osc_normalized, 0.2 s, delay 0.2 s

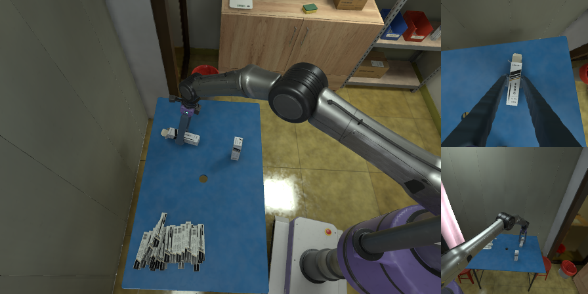R 417 931 36, 1 20 -98, 100 -8 0, 42. Camera -198 653 1167, 46 5 -88, 21 -98 5

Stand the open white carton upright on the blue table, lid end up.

[0.035, -0.047, 0.082, 0.051, -0.049, -0.036, 0.57]
